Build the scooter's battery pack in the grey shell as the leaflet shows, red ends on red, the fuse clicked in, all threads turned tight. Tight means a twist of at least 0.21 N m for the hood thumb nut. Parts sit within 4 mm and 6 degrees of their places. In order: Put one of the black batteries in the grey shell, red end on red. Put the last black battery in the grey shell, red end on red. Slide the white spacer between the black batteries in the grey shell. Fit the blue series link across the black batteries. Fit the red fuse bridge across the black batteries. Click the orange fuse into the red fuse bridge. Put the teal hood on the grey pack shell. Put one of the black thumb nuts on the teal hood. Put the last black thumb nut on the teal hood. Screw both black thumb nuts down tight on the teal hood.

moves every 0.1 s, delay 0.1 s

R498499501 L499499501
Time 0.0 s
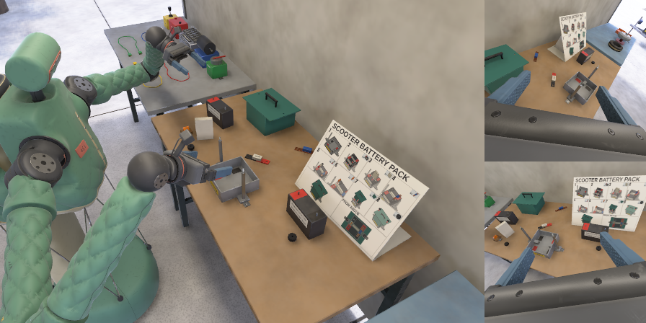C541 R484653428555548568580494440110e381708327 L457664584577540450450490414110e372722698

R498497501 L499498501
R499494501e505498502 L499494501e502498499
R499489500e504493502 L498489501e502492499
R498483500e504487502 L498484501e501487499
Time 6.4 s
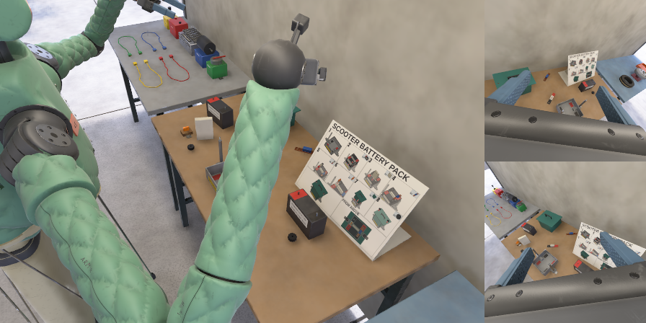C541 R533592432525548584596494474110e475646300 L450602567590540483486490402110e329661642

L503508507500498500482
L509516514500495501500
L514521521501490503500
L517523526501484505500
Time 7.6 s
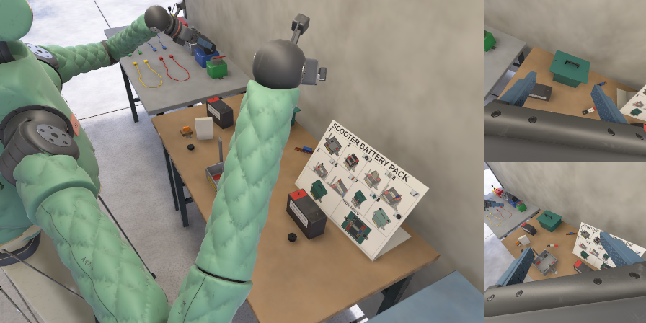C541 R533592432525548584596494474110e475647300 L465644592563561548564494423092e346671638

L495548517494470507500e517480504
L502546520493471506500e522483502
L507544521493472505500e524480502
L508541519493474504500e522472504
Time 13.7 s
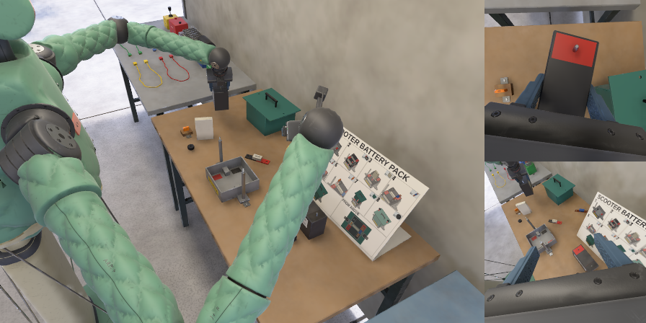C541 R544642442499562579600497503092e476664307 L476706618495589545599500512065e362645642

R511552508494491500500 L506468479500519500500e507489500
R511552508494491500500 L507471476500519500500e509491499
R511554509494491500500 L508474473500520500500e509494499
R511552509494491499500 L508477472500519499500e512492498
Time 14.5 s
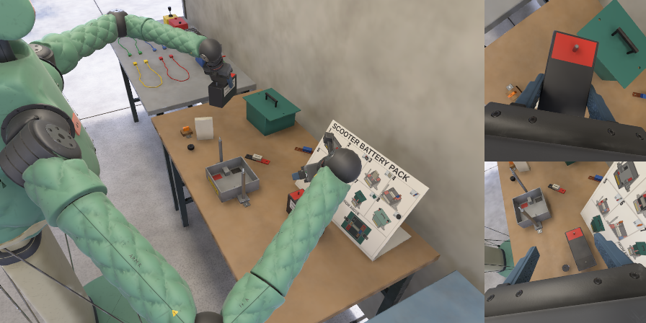C541 R554684449481573566596499529092e483682323 L483691599518590541591500459065e364638642

R509553509494491498500 L508484467500519500500e515498497
R508550509494492498500 L507483468500519500500e516497496
R506547509496494498500 L507483467500520500500e515495497
R504537508498497499500 L506484469500519500500e516495496
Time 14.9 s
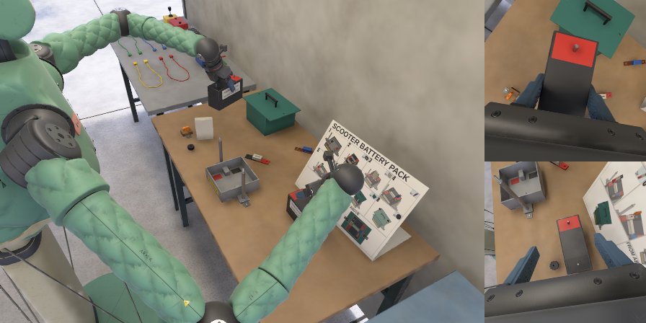C541 R559710454473578556590500543092e485689332 L487686584529590532574500432065e368636642

R501530507 L507483467500519499500e516497496
R499522506 L507483468500519499500e517497495
R499512503500500499500 L506483468500519500500e519496494
L506483467500520500500e519496494
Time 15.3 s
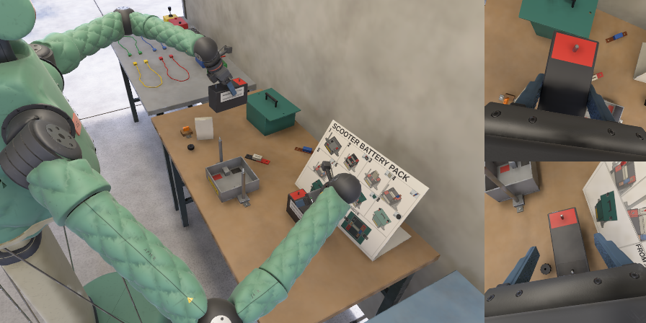C541 R560722457472579555590500544092e485694337 L491682571537590522551500414065e373635640

L506483468500519500500e519496494
L506483468500519500500e519496494
L506483468500519499500e518498494
L506483468500519499500e518497494
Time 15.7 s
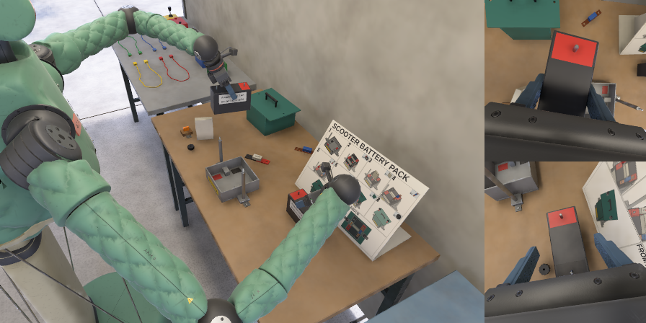C541 R560722457473579555590500545092e485695337 L494678557541591511525500403065e379633638

Re504502509 L505483469500519500500e520496493
Re504504509 L505483469500519500500e521497492
Re504503509 L506483469500519499500e521498492
Re504502509 L506485468500520499500e522498491
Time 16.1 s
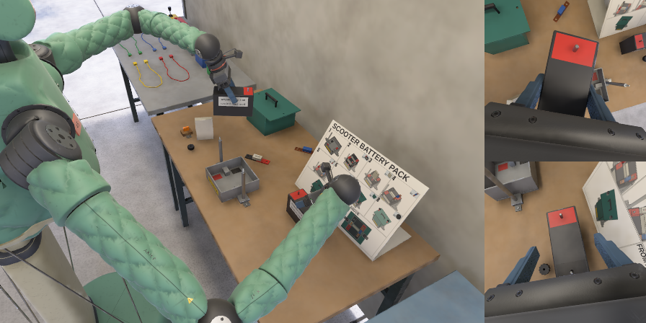C541 R560722457473579555590500545092e485694337 L497674544542591498496500400065e386631636

L504488469500519500500e521496491
L504492468500519500500
L504498470500519500500
L504505471500520500500
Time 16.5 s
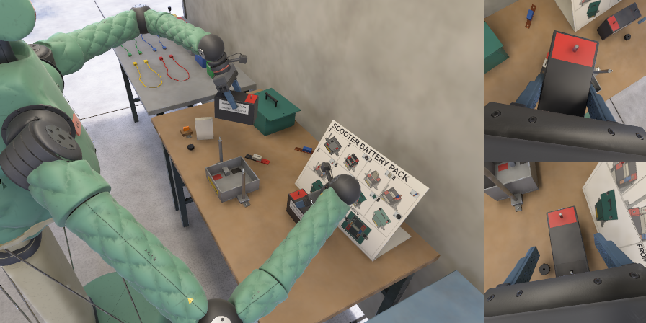C541 R560722457473579555590500545092e485694337 L500673530540591487468500405065e393630632

L502512476500519500500
L501516479500519500500
L500521484500519500500e512517492
L499522487500519500500e511516492
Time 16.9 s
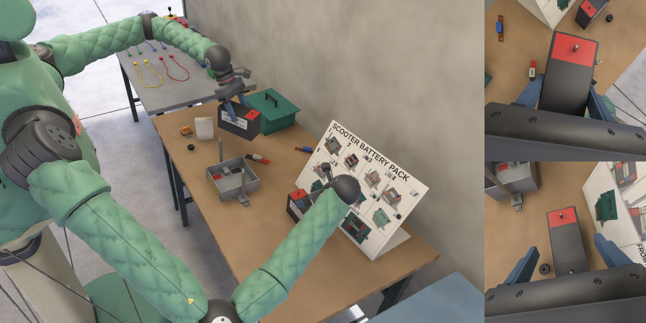C541 R560722457473579555590500545092e485694337 L502681519534591476442500418065e400635629

L498524490500519500500e509517493
L498524492500519500500e508518493
L497524495500518500500e507518493
L497525495500518500500e508518492
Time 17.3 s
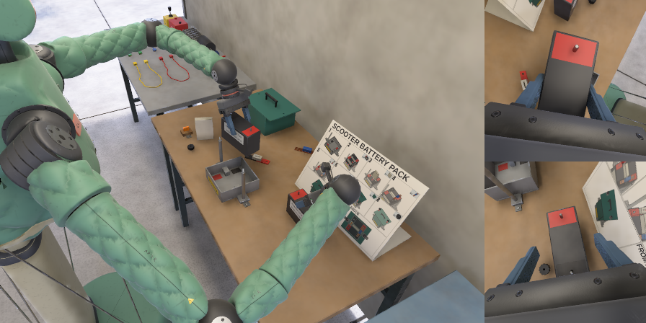C541 R560722457473579555590500545092e485694337 L503692515527591468424500435065e403642626

L497526497500515500500e507517493
L497527498500511500500e506517493
L497530500500505500500e504520493
L497532500e504519493
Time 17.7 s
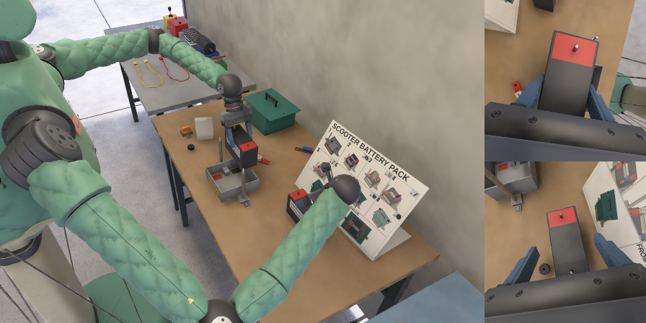C541 R560722457473579555590500545092e485694337 L502708512518591463411500455065e404649624

L497526501500500500500e503517494
L497517501e503513495
L498505501e503507496
L498497501e504504496
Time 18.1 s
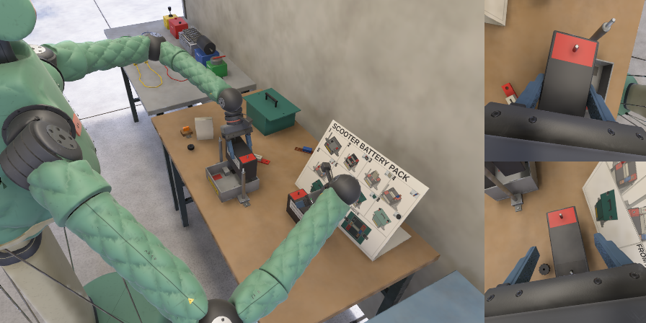C541 R560722457473579555590500545092e485694337 L502721512518591463410500456065e404656623

Le503500498
hold
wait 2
R498497500
R497496500 L498492501
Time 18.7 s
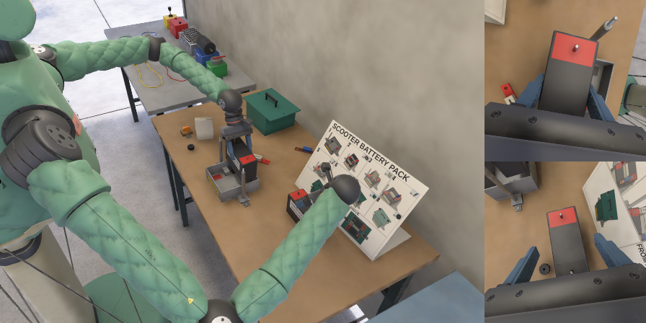C541 R560722457473579555590500545092e485694337 L502721512518591463410500456065e404657623

hold
hold
hold
hold
L498495501499500499500
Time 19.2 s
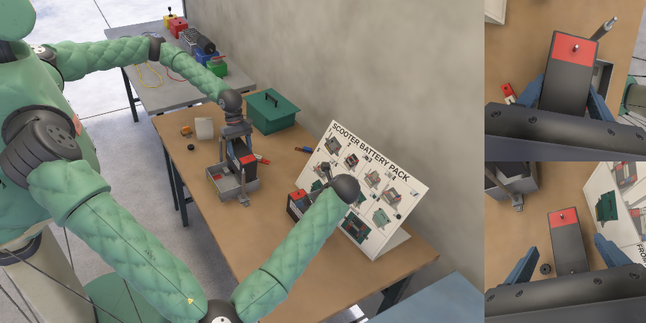C541 R560722457473579555590500545092e485694337 L502721512518591463410500455065e404657623

L497498501
L497499501
L498498501
L499497499
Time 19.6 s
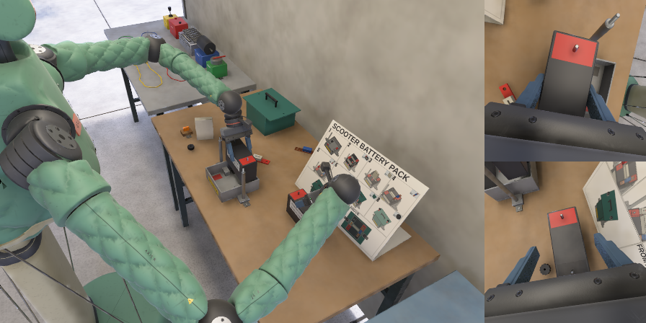C541 R560722457473579555590500545092e485694337 L502723512519591463410500456065e404658623

L499497499499500499500
L499496500498500498500
L498497503497500498500e499504499
L497497504497500498500e497505500
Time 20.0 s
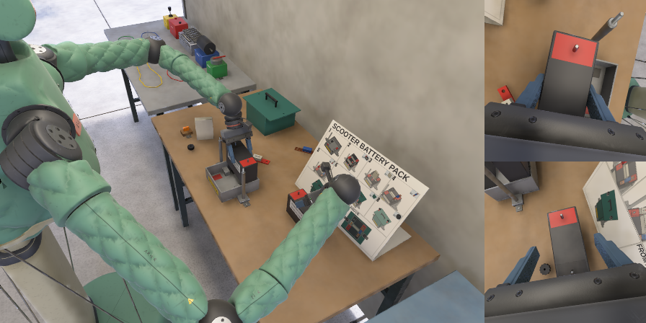C541 R560722457473579555590500545092e485694337 L503724512520590461410501456065e403660622

L497498504e499507498
L498498503499500499500e501504498
L499498502e503503497
L498499502499500500500e503503497
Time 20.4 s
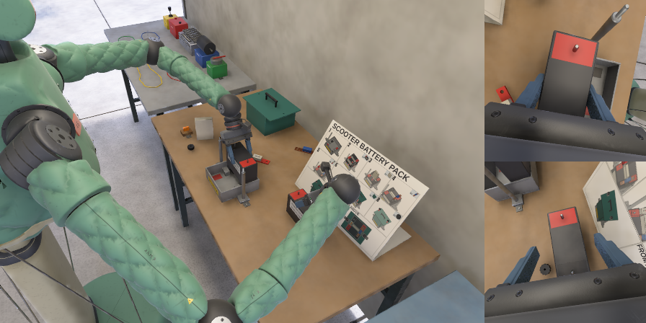C541 R560722457473579555590500545092e485694337 L503726512521589459410501456065e401661623

L498499502e504504496
L498499501e504504496
L498498501e504503496
L497498501e503503497
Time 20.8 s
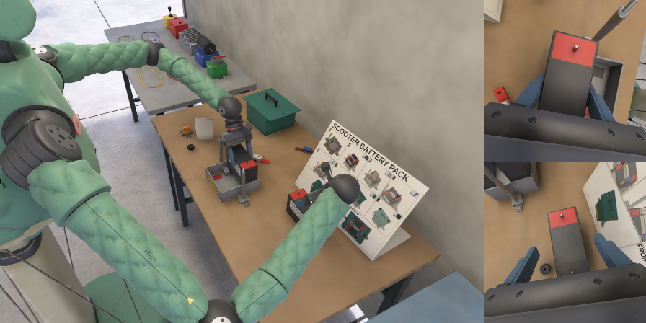C541 R560722457473579555590500545092e485694337 L503729512520589459410500456065e401663623

L497498502e504504496
L498499502e503504497
L498499502e504503496
L498499501e505502496
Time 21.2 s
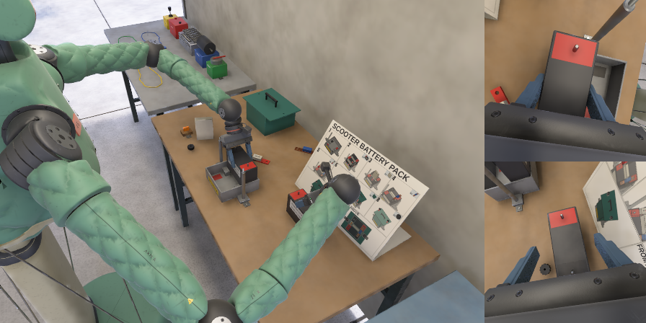C541 R560722457473579555590500545092e485694337 L503732513521589459410500456065e401664622

L498498501e504504496
L498498501e504504496
L497498501e503503497
L497499501e504503496
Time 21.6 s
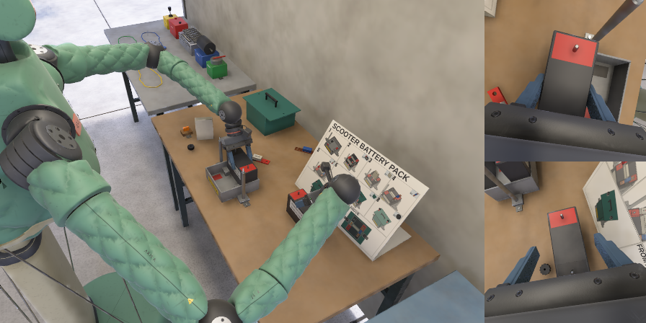C541 R560722457473579555590500545092e485694337 L503734513521589459410500456065e401665622

L497499501e504504496
L498499501e504504496
L498499501e504504496
L498500501e504504496
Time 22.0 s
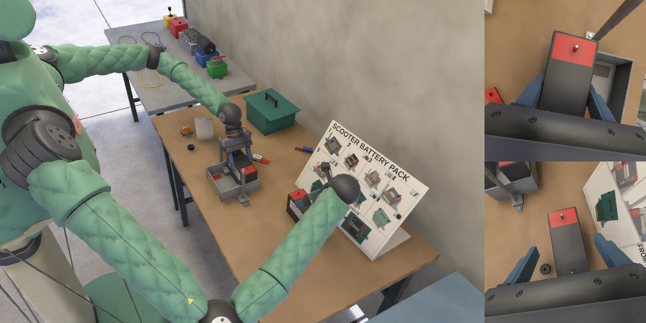C541 R560722457473579555590500545092e485694337 L503736513521589459410500456065e401666622

L498502501e504504496
L498493502
hold
hold
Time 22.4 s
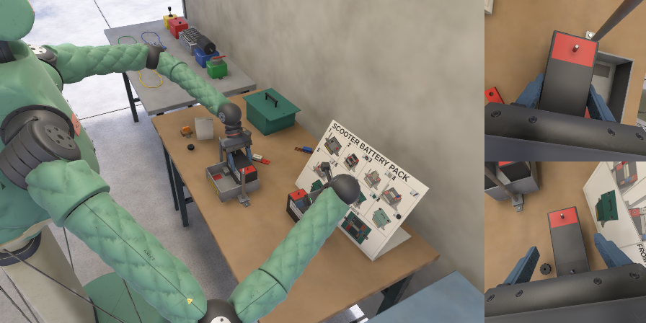C541 R560722456473579555590500545092e485694337 L503736513520589459410500456065e401666622

hold
hold
hold
R497505502
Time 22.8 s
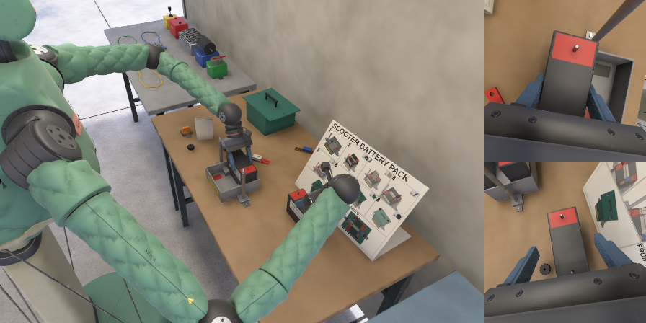C541 R560722457473579555590500545092e485694337 L503736513521589459410500456065e401666622

R496512504
R495519507
R496520507 L498493501
R495520507
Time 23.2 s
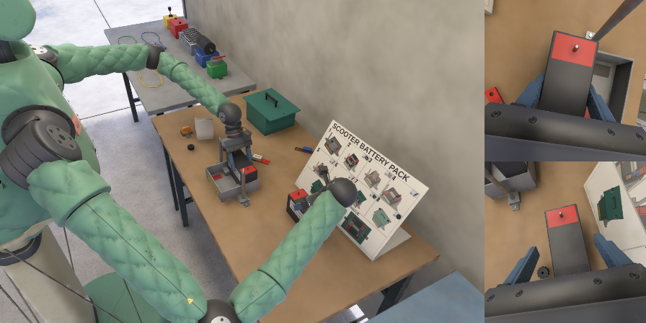C541 R559727458473579555590500545092e485696338 L503736513520589459410500456065e401666622

R495517506
R496514505
R497510504
R497505502
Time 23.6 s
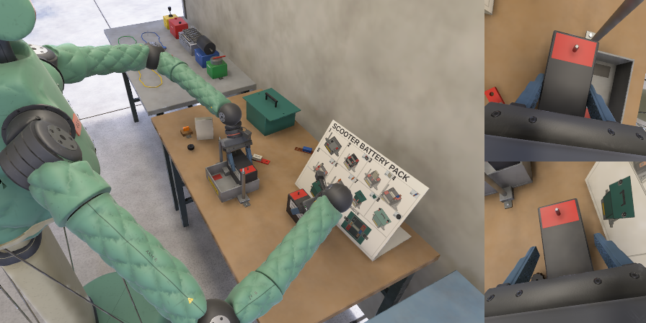C541 R558736461473579555590500545092e483699340 L503736513521589459410500456065e401666622

hold
hold
R499497500500500500460 L499499500500500500510
R499498500500500500460 L499499500500500500509
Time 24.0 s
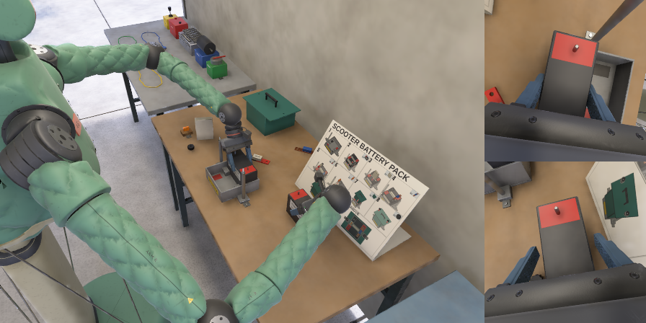C541 R557737461473579555590500545092e483700340 L503736513521589459410500456065e401666622

R499498500500500500460 L498499500
R499499501500500500460
R499499501500500500490
R499498501500500500490
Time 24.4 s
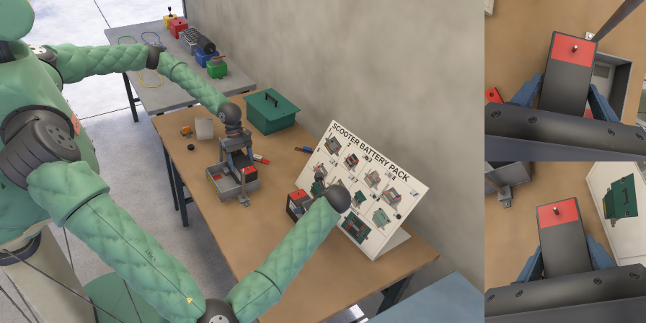C541 R557737461473579555590500545065e483700340 L503736512521589459410500456074e401666622

R499498501500500500490
hold
hold
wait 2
R499488501 L498488501
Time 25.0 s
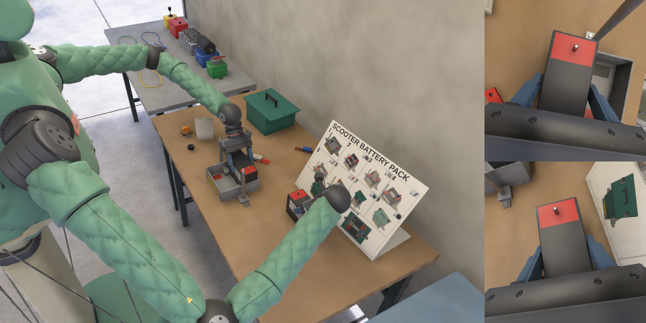C541 R558737461473579555590500545065e483700340 L503736512520589459410500456074e401666621

R498476501 L498477501
R495459503 L498468500
R490448505 L497467501500499499478
R480440509 L495464503499495499500
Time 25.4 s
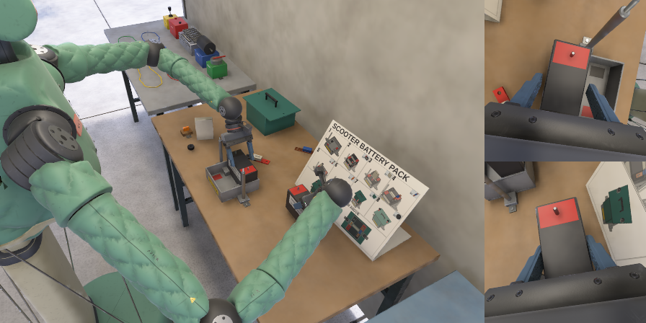C541 R557729462472579554590501544065e484698340 L503727513520589459410500455074e401663623

R471443514500500499500 L493463507499490499500
R465450520e507499510 L490463515499486499500
R463457522e506503513 L487465523498483499500e480485514
R463458523e507501513 L481472530498482499500
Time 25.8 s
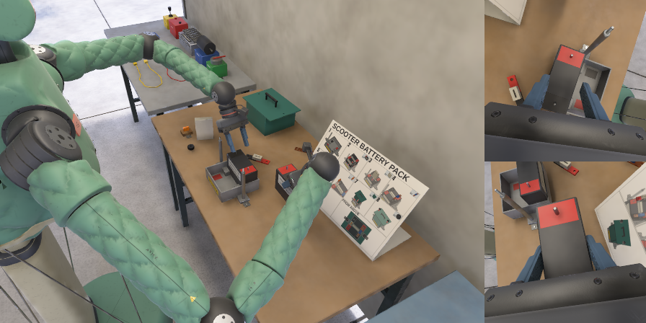C541 R546712467473580554590500544065e486693338 L501714516527588461417501444052e396657627

R463457523e510497514 L478478535498481499500
R462457523500500499500e511498516 L475485537499481499500
R461458522e512498519 L474490538499481498500
R461457522e513498521 L473494540499481498500
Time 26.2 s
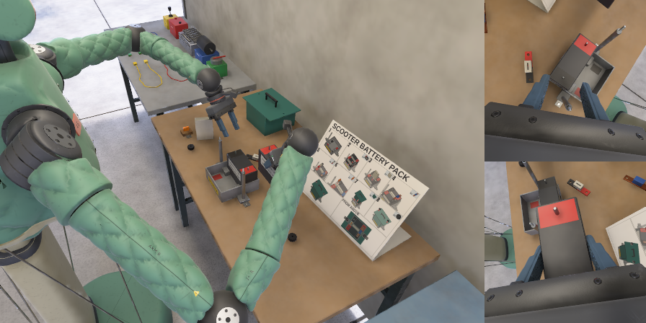C541 R529695478474581553590500544065e489693341 L492704532539586469438500422052e381652635

R461458522e513498523 L473498541499482498500
R462457523e515497527 L473501541499482498500
R463459522e516496529 L474502539499481498500
R462459522500499500500e517496532 L474503540499481498500
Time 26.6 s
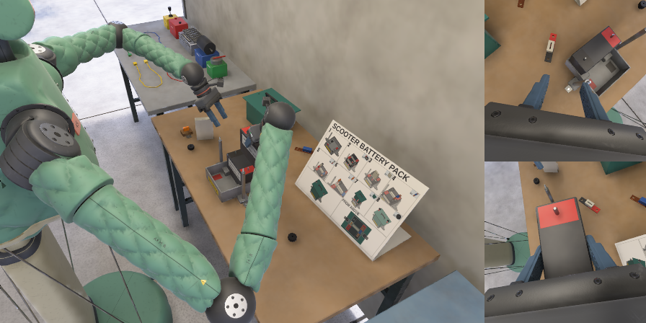C541 R515683487474581553590500544065e494691348 L482704547548585478458500409052e360650642

R461458522e518494535 L473504540500481498500
R461457523e518493537 L473506541500481498500
R461459522e517493538 L473508541500481498500
R462467522e514496538 L475509540500482498500
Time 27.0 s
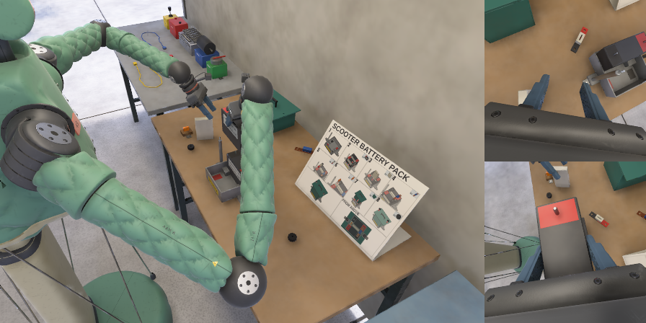C541 R497666498474581552590501544065e500689361 L471707566555583493488500401052e341649644

R463480521500500499500e511500534 L477510538500483498500
R472508515e500512519 L481513533501486499500
R483533508e489522502 L486515526501491499500
R491548501e482527490 L493516516
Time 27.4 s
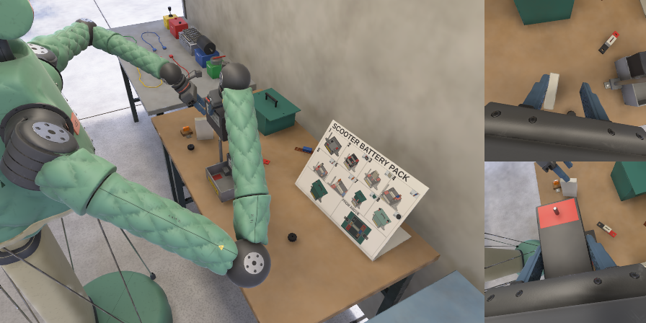C541 R484666507475582552590499544065e504689373 L462712582557582506510500400052e325648644

R495551499e481526487 L498516510500498500500
R497550498499500500500e482523487 L500509503
R498550498e482522488 L499502501
R498550498e481521488
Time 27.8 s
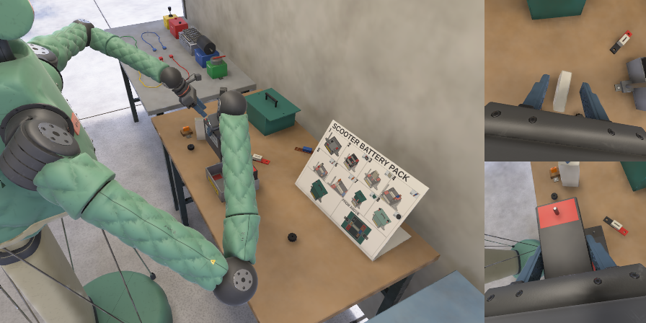C541 R482689508475582552590499544065e496700368 L461718586557582507513500401052e322649644

R498550497e481520487
R499544496e484516489
R500536496e487512492 L500499498
R501527496e490509495
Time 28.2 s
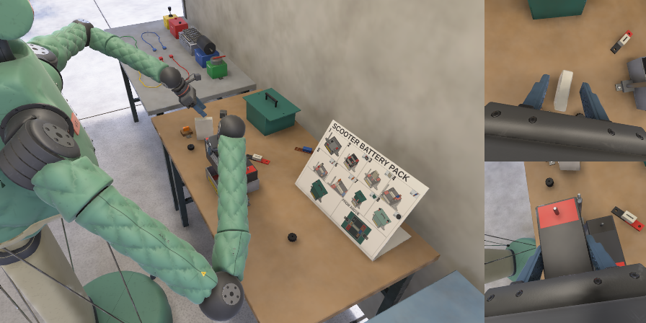C541 R481711508475582552590500544065e488709362 L461718587557582507513500401052e321649644

R501519496e493507498
R500507497e498503500
Re501500502
R500493497
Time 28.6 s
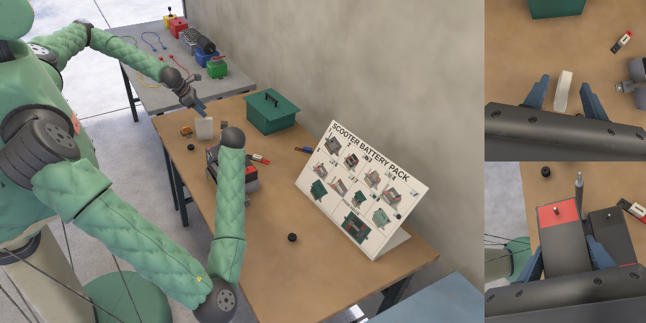C541 R481720508475582551590500544065e484712360 L461718586557582507513500401052e322649644

hold
hold
hold
R501493497 L500498497
R501493496
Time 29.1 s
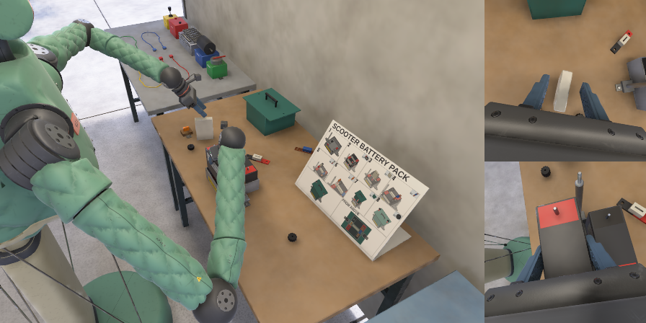C541 R481720508475582551590500544065e484712359 L461718586557582507513500401052e322649644

L500498497
R500494497
hold
hold
R500494497
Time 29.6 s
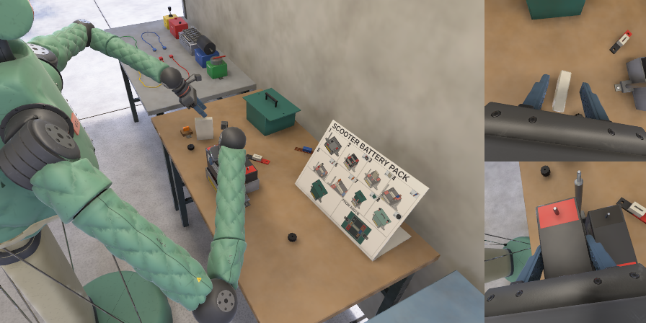C541 R481720508475582551590500544065e484712359 L461718586557582507513500401052e322649644

R500496497
R501499497
R501499497
R500499497
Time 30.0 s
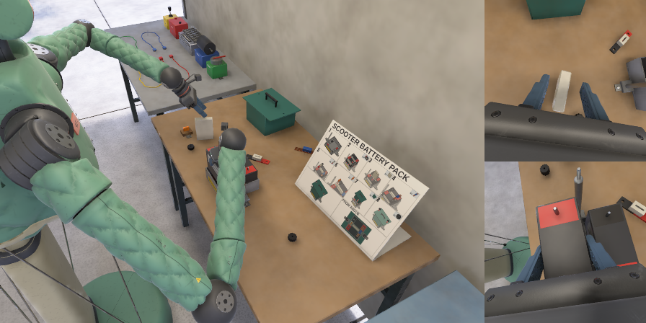C541 R481722507475582551590500544065e483712359 L461718586557582507513500401052e322649644

R499499497501499500500
R498498499
R498497499501500501500
R499497498502500502500
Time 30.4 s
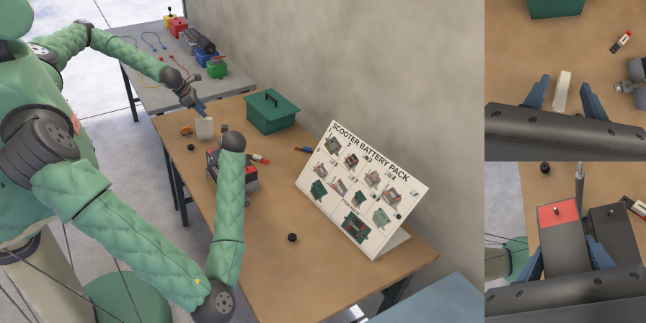C541 R481723508474582552589500545065e482713358 L461718586557582507513500401052e322649644

R500498496503500502500
R501498495504500501500
R500498495
R500499496
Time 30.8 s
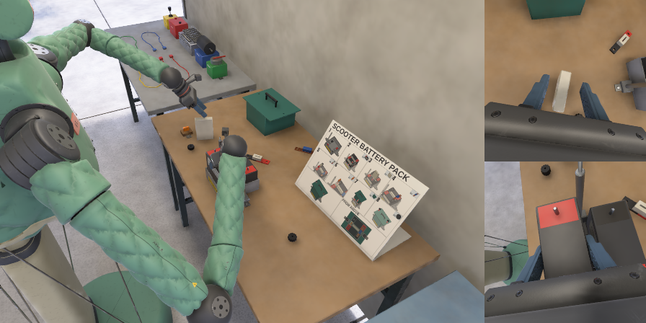C541 R481725507473579555589500545065e480714356 L461718586557582507513500401052e322649644

R500499497
R500499497
R499499497
R499499497
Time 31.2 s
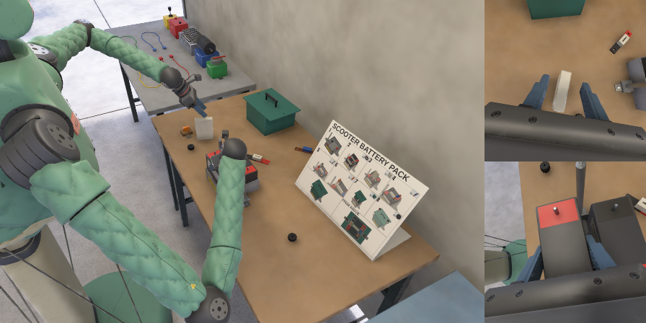C541 R481728507473579555589500545065e479715355 L461718586557582507513500401052e322649644

R500499497
R500499497
R500499497
R499500497
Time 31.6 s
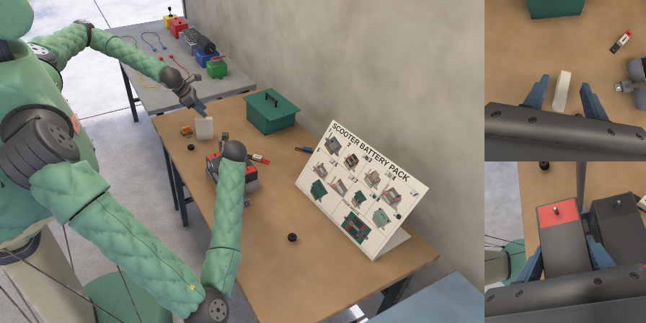C541 R481730507473579555589499545065e478715355 L461718586557582507513500401052e322649644

R500500497
R500500497
R500499497
R500499498
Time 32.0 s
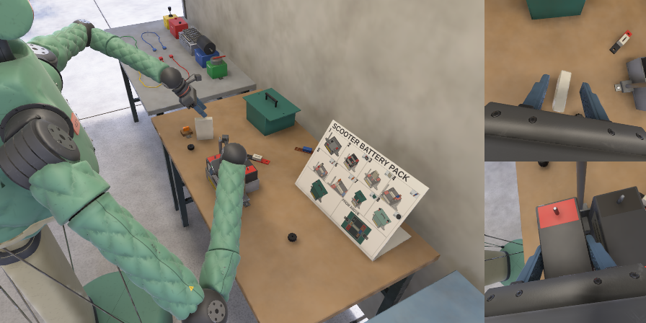C541 R481733507473579555589500545065e477716354 L461718586557582507513500401052e322649644

R500499498
R500499498
R500499497
R500499497
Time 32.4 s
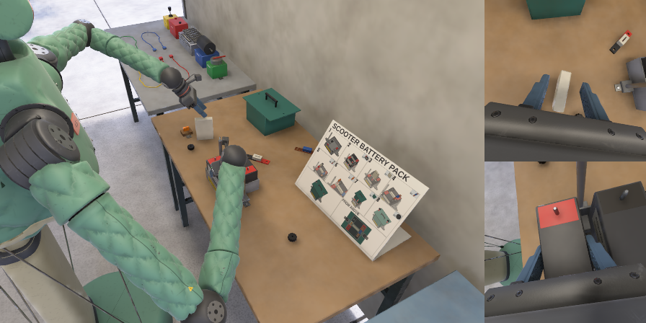C541 R481735507472579555589500545065e477716354 L461718586557582507513500401052e322649644

R500501497
R500504497
R500494497
hold
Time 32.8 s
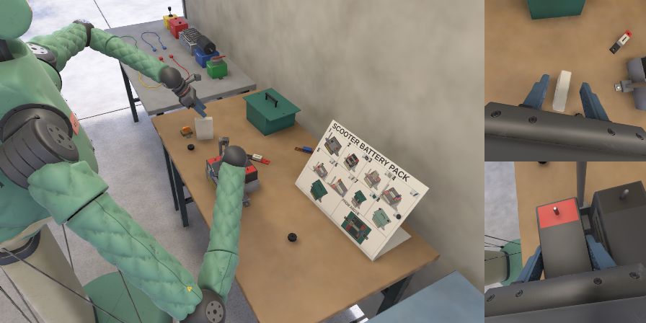C541 R481735507472579555589500545065e477716354 L461718586558581507513500401052e322649644

R500494498
hold
hold
hold
